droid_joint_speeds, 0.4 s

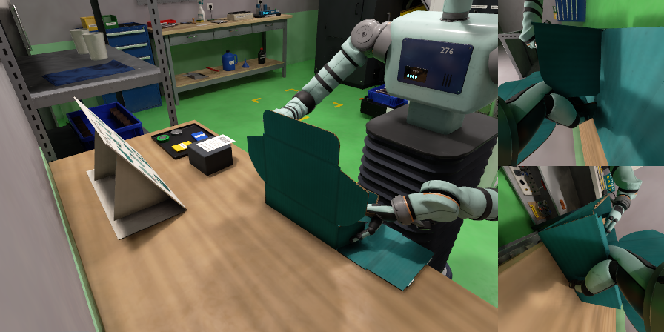R joints 34 32 -26 92 85 -73 -50, 524 -127 817, 42 3 -91, -3 100 2, 6, tips 12 26 104, 17 45 105, 4 45 105. L joints 21 27 -21 99 68 -49 -67, 533 120 825, 72 -9 -69, -4 98 -17, 0, tips 10 -32 103, 16 -41 104, 4 -46 106. Torso joints 252. Base. Camera 1024 427 1355, -48 -71 -52, -81 58 -4

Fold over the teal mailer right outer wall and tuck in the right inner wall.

[0.06, 0.04, -0.02, 0.07, 0.03, -0.10, 0.18, 1.00, 0.000, 0.000, 0.000, 0.000, 0.000, 0.000, 0.000, 0.000, 0.000, -0.01, 0.01, 0.00, 0.02, 0.00, 0.00, 0.00, 1.00, 0.000, 0.000, 0.000, 0.000, 0.000, 0.000, 0.000, 0.000, 0.000, 0.000, 0.000, 0.000, 0.000]
